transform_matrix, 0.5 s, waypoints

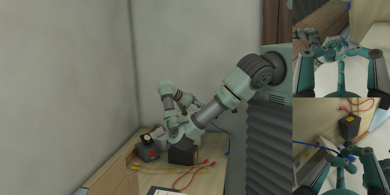R 428 164 170, 1 68 -73, 3 73 68, 13, tips 0 27 100, 8 1 130, -8 1 131. L 426 208 234, 0 -78 -62, 18 61 -77, 31, tips 0 24 133, 20 -12 133, -21 -12 133. Base. Camera -652 858 625, 92 -31 -24, -34 -94 -8
right matrix: -0.999 0.031 0.011 0.428 0.030 0.732 0.680 0.164 0.013 0.680 -0.733 0.170; gripper: 0.013; thumb: 0.000 0.027 0.100; index: 0.008 0.001 0.130; middle: -0.008 0.001 0.131
left matrix: -0.984 0.179 -0.001 0.426 0.112 0.610 -0.785 0.208 -0.140 -0.772 -0.620 0.234; gripper: 0.031; thumb: 0.000 0.024 0.133; index: 0.020 -0.012 0.133; middle: -0.021 -0.012 0.133
base: 0.000 0.000 0.000

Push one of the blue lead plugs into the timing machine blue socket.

right matrix: -0.999 0.031 0.011 0.454 0.030 0.733 0.680 0.199 0.013 0.680 -0.733 0.252; gripper: 0.000; index: 0.002 0.002 0.127; middle: -0.003 0.000 0.128
left matrix: -0.984 0.179 -0.001 0.452 0.111 0.608 -0.786 0.242 -0.141 -0.773 -0.618 0.316; thumb: 0.000 0.024 0.132; index: 0.021 -0.012 0.133; middle: -0.021 -0.012 0.132
